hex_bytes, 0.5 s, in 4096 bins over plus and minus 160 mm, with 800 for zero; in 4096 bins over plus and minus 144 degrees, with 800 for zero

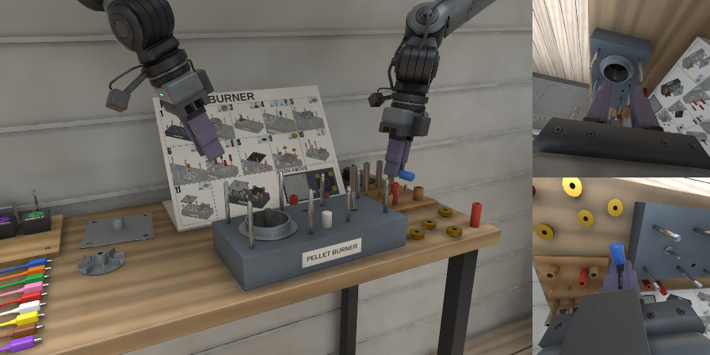R 253 252 799, -16 98 -7, -74 -17 -65, 9. L -95 156 635, 36 92 16, -45 2 89, 32. Base. Camera 373, -1 31 95, 100 3 0

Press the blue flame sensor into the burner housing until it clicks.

723C7368573A817A51FFF2E97849088086F782AA9A800800800
